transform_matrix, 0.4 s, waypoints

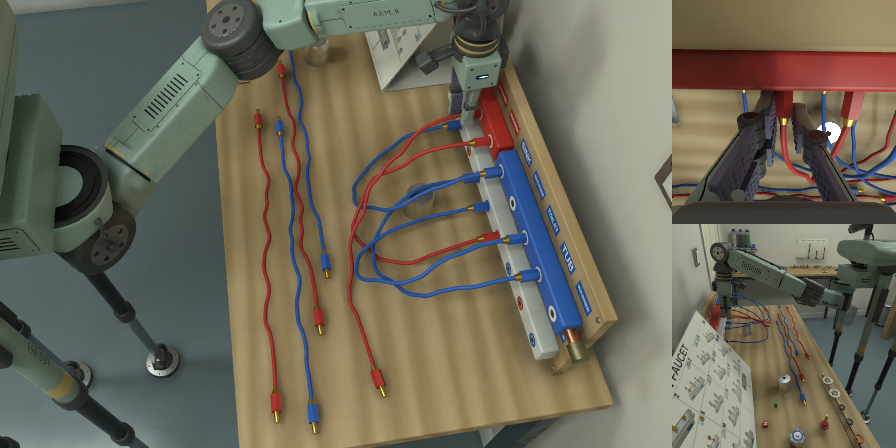R 833 121 160, 8 0 -100, 1 -100 0, 13. Base. Camera 515 -519 935, 8 51 -86, 99 -16 0
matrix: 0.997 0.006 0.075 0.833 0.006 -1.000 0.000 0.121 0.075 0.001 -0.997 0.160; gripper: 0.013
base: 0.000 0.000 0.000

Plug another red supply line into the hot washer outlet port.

matrix: 0.997 -0.003 0.075 0.832 -0.003 -1.000 -0.001 0.121 0.075 0.001 -0.997 0.161; gripper: 0.026
